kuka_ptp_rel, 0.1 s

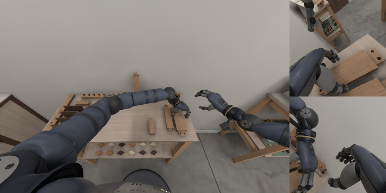R joints 90 72 -119 111 -84 -15 164, 562 -225 171, 51 39 -76, 60 47 65, 57, tips 15 11 125, 21 83 126, 4 83 125, -12 84 122, -28 86 109. L joints 64 3 -82 65 80 -52 -21, 527 -144 36, -7 -1 -100, -21 98 1, 73, tips 15 -3 125, 24 -91 126, 6 -91 126, -10 -40 66, -21 -39 60. Torso joints 766. Base. Head 12 47. Camera 128 16 617, 67 14 -73, 21 -98 0

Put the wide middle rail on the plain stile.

R: PTP_REL {A1 0.01, A2 0.01, A3 0.00, A4 0.03, A5 0.07, A6 0.00, A7 -0.08}
R: GRIP(57.6)
L: PTP_REL {A1 -0.34, A2 -0.09, A3 -0.01, A4 -0.42, A5 -0.03, A6 0.24, A7 -0.45}
L: GRIP(73.2)
